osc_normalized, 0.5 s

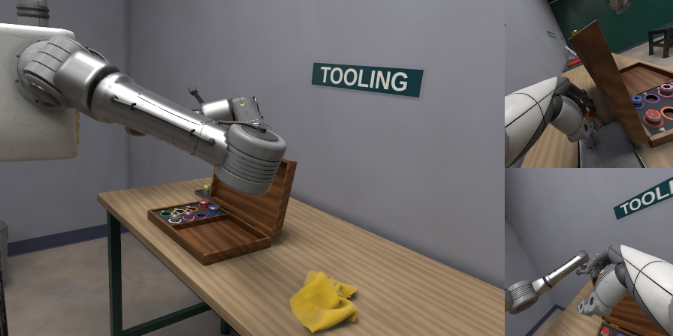R 493 46 349, -16 88 -45, 91 31 28, 57, tips 13 14 134, 25 87 136, 7 88 136, -10 44 71. L 689 183 116, -22 -28 -94, -22 95 -23, 18, tips 16 -32 134, 27 -67 135, 6 -66 135, -11 -45 62. Base. Camera 21 -1076 534, 49 84 -26, 87 -49 7

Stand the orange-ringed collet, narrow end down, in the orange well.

[0.078, 0.380, 0.375, 0.531, 0.150, -0.081, -0.10, 0.000, 0.000, 0.000, 0.000, 0.000, 0.000, 0.000, 0.000, 0.000, 0.000, 0.000, 0.000, 0.088, 0.261, 0.647, -0.509, 0.023, 0.197, 0.93, 0.000, 0.019, 0.013, 0.004, -0.015, 0.007, 0.003, -0.015, 0.005, 0.000, -0.007, -0.004, 0.000, 0.000, 0.000]
